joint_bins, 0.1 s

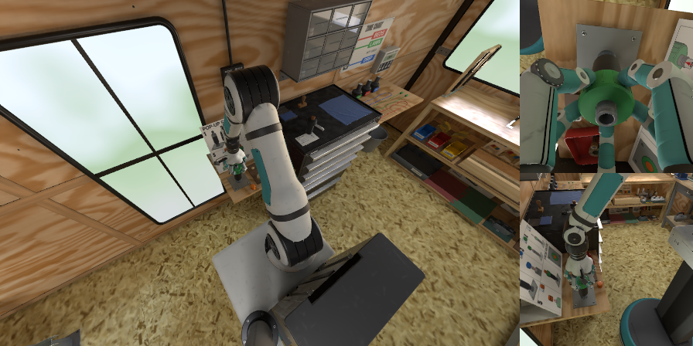R joints 8 37 109 0 33 42, 556 -69 133, 0 0 -100, 64 -77 0, 48, tips 0 -32 146, 30 -9 146, 18 27 145, -18 26 146, -31 -9 146. Torso joints 776. Camera 3 146 912, 48 -32 -82, -55 -83 0

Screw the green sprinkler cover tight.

128 128 128 129 128 167 54 128 128 128 128 128 128 128 128 128 128 128 128 128 128 128 128
